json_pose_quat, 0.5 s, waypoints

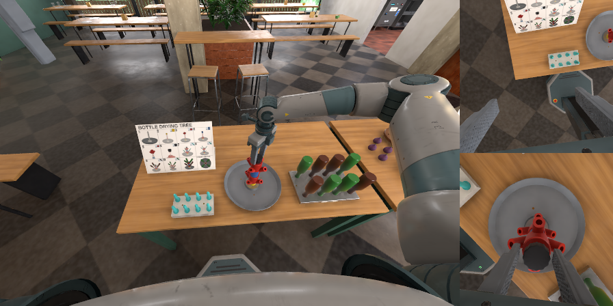R 560 -164 255, -1 0 -100, 67 -74 0, 54. L 447 359 723, 0 0 -100, 0 -100 0, 128. Base. Camera 132 -5 816, 64 -5 -77, -7 -100 0
{"right": {"position": [0.560, -0.164, 0.255], "rotation": [0.000, 0.933, 0.360, -0.003], "gripper": 0.054}, "left": {"position": [0.447, 0.359, 0.723], "rotation": [0.001, 1.000, 0.000, -0.001], "gripper": 0.128}, "base": [0.000, 0.000, 0.000]}

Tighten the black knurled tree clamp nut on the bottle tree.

{"right": {"rotation": [-0.002, 0.540, 0.842, -0.002]}}
